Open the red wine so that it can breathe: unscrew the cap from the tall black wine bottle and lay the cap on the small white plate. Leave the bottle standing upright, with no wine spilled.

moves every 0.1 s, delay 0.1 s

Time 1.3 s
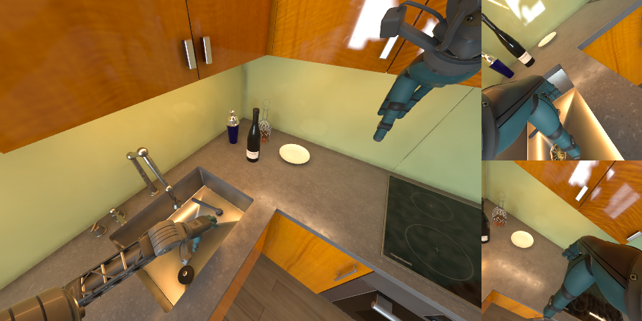C546 R573551319500600500561500579096t515488623i521606624m504606625r487607622e576541218 L464676307500600499439499421096t515512623i521394624m504394625r487393622e374637240

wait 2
Li501500500r500511501
Li502500500m501500500r500542494
Lm502500500r502564467
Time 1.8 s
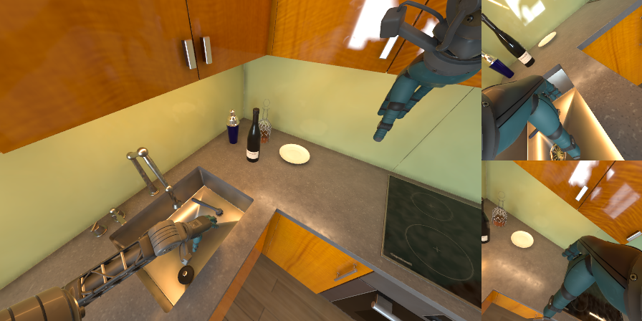C546 R573551319500600500561500579096t515488623i521606624m504606625r487607622e576541218 L464676307500600499439499421096t515512623i521394624m504394625r487395622e374637240

Li502500500r503552448
Lr503525455
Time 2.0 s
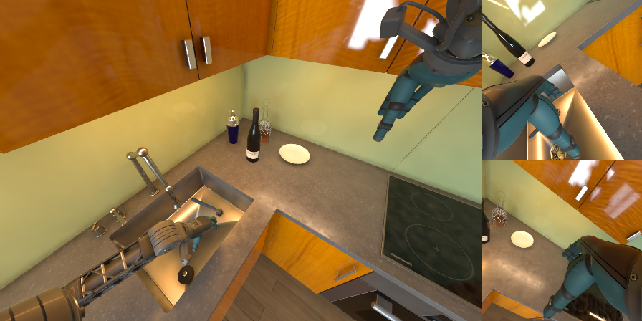C546 R573551319500600500561500579096t515488623i521606624m504606625r487607622e576541218 L464676307500600499439499421096t515512623i523395624m505394625r488436614e374637240

Lr501503475
Lr500500492
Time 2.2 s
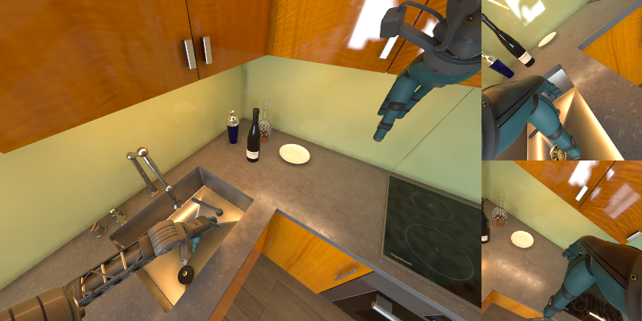C546 R573551319500600500561500579096t515488623i521606624m504606625r487607622e576541218 L464676307500600499439499421096t515512623i524395624m506394625r490461575e374637240

Lt500499500i500501500m500501500r500499496
R499507500502500502500 L503496504499499498500t500488501i500508501m500512500
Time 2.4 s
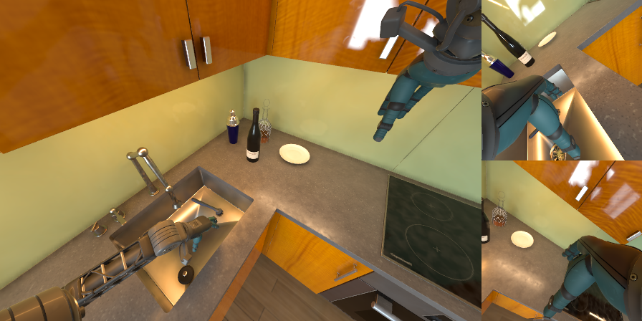C546 R573551319500600500561500579096t515488623i521606624m504606625r487607622e576541218 L464676307500600499439499421096t515512623i524395624m506394625r490460568e374637240

R497519501505500506500 L508491510497497496500
R496534503508500511500 L514483517495494493500t500493501i500507501m500505500
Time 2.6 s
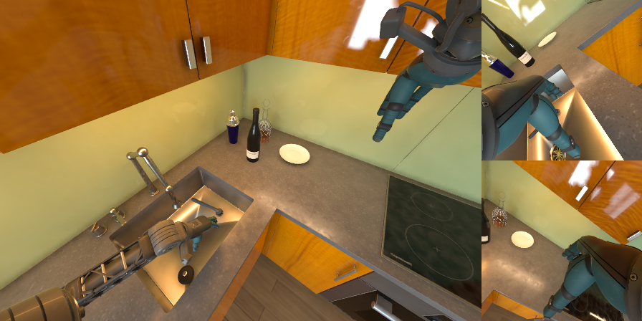C546 R572552319499600501561500579096t515488623i521606624m504606625r487607622e577542218 L465675308501600498439499420096t515509624i524397625m506397625r490460566e374638240

R493546504511500515500 L519477523493492490500t500498500i500502500m501500500
R491552504513500517500 L521472526492491488500i500503500m500501500
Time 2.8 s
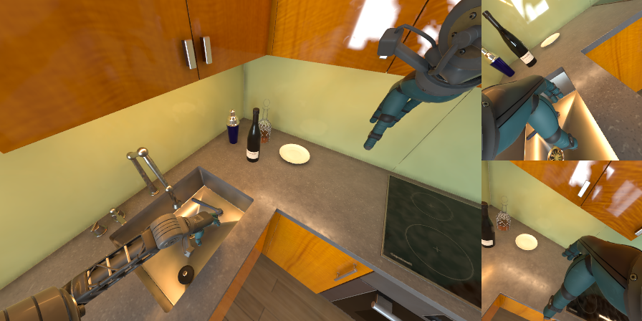C546 R571559320492599506561500579096t515488623i521606624m504606625r487607622e583547215 L468672311506600495443499418083t515501624i524403625m506404625r490460566e377640244

R490553504513499517500 L521471527492490487500
R490551505513499517500 L520470526493490486500m500502500
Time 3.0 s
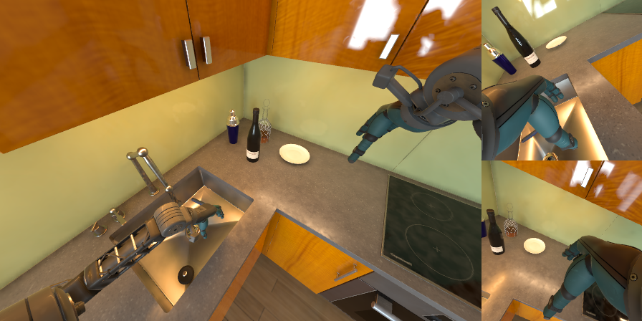C546 R569570321480597516561500579096t515488623i521606624m504606625r487607622e591555211 L473666317515598490448499414082t515501624i524404625m506403625r490460566e382644250

R490550505512500517500 L518471525493489485500
R490549505512500516500 L517471523494489485500
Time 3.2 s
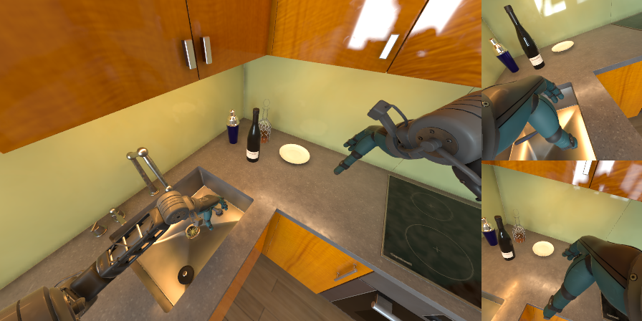C546 R566581322468591525560500580096t515488623i521606624m504606625r487607622e597565207 L478659322526595486455499411080t515501624i524406625m506405625r490460566e388647255

R489548505511500515500 L516471522495490485500
R489547506511500515500 L514471521495490484500
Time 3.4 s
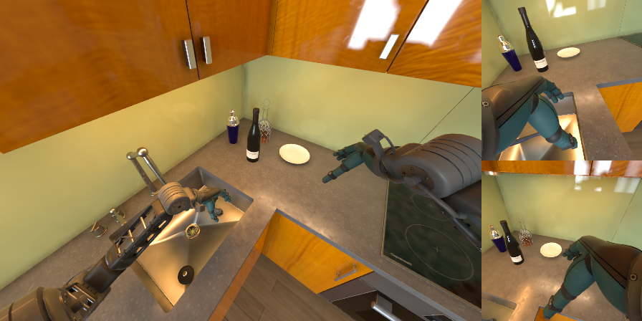C546 R563592324457584533560500580096t515488623i521606624m504606625r487607622e601574204 L482653327538591484463499407080t515501624i524406625m506405625r490460566e393650259

R489546507511500515500 L512471520495489484500
R488546506511499515500 L511472517496489484500
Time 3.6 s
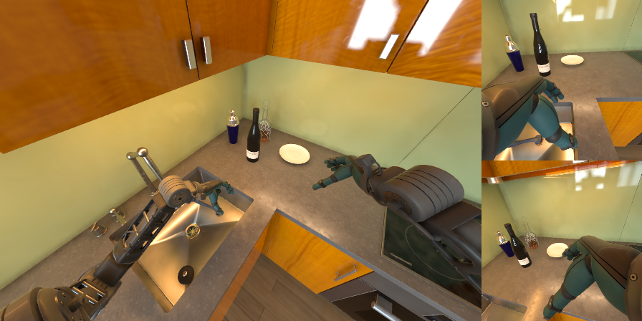C546 R560601325448576539560500580096t515488623i521606624m504606625r487607622e602582202 L486646332550585484470500405080t515501624i524406625m506405625r490460566e399651261

R488545506511499514500 L510472516497490484500
R488544507510500513500 L508472515498490484500
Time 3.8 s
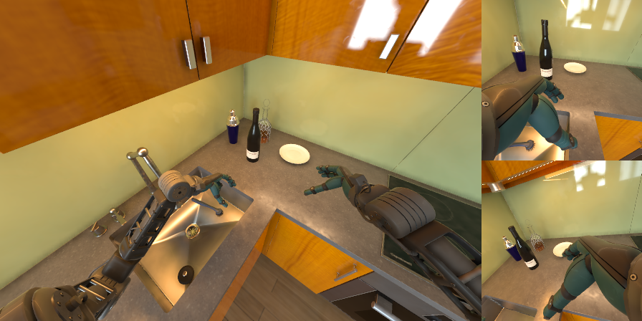C546 R557611327440566545560500580096t515488623i521606624m504606625r487607622e603591200 L488640336561578485478499403080t515501624i524406625m506405625r490460566e404653263

R488543508510500513500 L507472513498490484500
R487543508510500514500 L505473512499489484500
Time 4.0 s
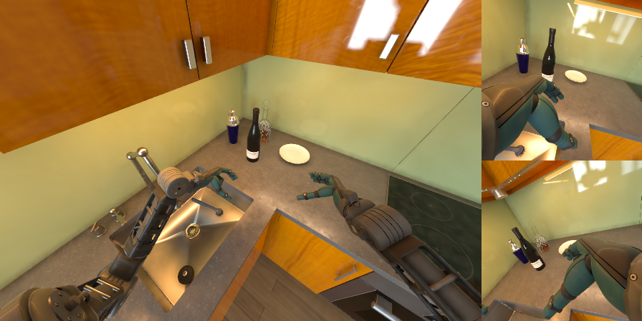C546 R555620328434556549560500580096t515488623i521606624m504606625r487607622e601600198 L491633339571570489485500401080t515501624i524406625m506405625r490460566e408655263

R487544507510500514500 L504473511499489484500
R487543508510500513500 L503473509500490484500
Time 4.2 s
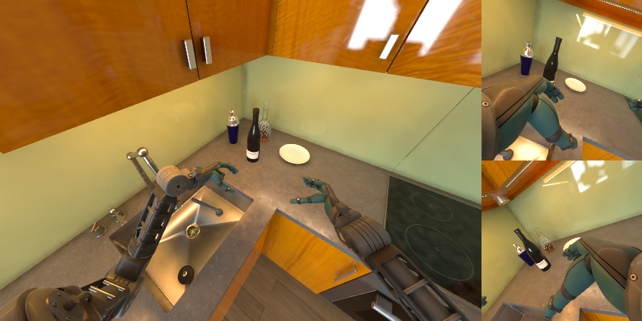C546 R551629330428545553559500580096t515488623i521606624m504606625r487607622e598609198 L492627342579561494493500400080t515501624i524406625m506405625r490460566e413656263

R487542508510500513500 L501473508501490483500
R486541508510500513500 L499473506501490483500e512505491
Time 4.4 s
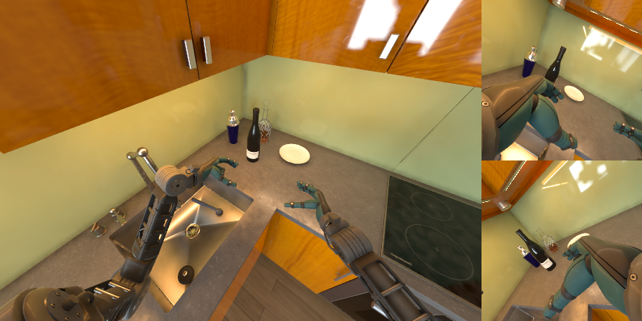C546 R548638332424534556559500581096t515488623i521606624m504606625r487607622e594618198 L493621345586551500500500400080t515501624i524406625m506405625r490460566e417658262

R486541508509501512500 L499474504502490484500e504502493
R486538508508501511500 L498476504502490486500e502502493
